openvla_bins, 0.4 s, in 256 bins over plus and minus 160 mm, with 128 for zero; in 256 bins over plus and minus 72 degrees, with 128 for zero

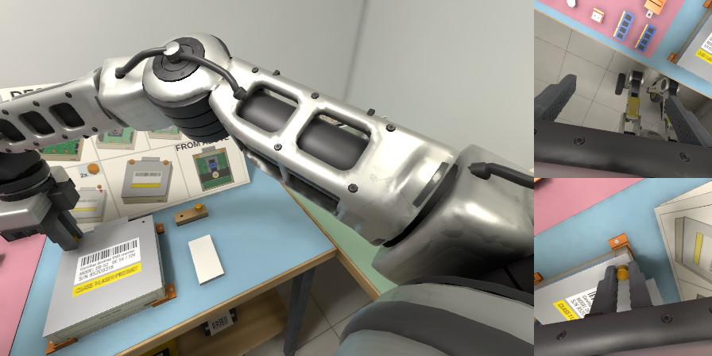R -352 109 410, 0 79 62, -27 -59 76, 14. L -407 104 88, 0 79 62, 77 -40 51, 110. Head -40 38. Camera 393, 0 -79 -62

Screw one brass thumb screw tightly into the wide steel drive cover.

128 128 128 128 129 129 66 128 128 128 128 128 128 255 128 128
